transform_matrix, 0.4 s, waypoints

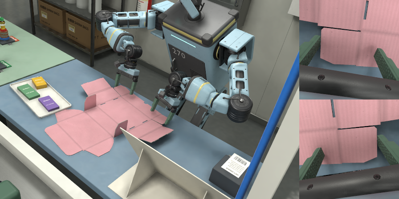R 422 -134 28, 30 10 -95, 12 -99 -7, 101. L 425 147 26, 31 -8 -95, -10 -99 5, 102. Base. Camera 1375 912 933, -62 -55 -56, -72 68 12
right matrix: 0.946 0.120 0.300 0.422 0.094 -0.991 0.100 -0.134 0.309 -0.066 -0.949 0.028; gripper: 0.101
left matrix: 0.946 -0.105 0.308 0.425 -0.085 -0.993 -0.077 0.147 0.314 0.046 -0.948 0.026; gripper: 0.102
base: 0.000 0.000 0.000

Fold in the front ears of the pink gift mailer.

right matrix: 0.963 0.010 0.269 0.428 -0.044 -0.981 0.191 -0.127 0.265 -0.196 -0.944 0.046; gripper: 0.100
left matrix: 0.962 -0.003 0.273 0.431 0.046 -0.984 -0.172 0.139 0.269 0.178 -0.946 0.044; gripper: 0.100
